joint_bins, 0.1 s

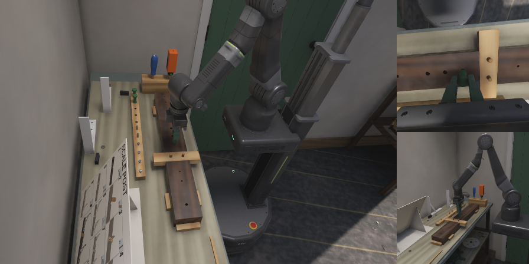R joints -24 34 105 1 42 23, 449 104 119, -1 0 -100, 0 100 0, 20. Torso joints 522. Base. Camera 645 829 871, -27 -67 -69, -96 21 17

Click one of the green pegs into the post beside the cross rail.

128 129 128 128 127 128 0 128 128 128 128
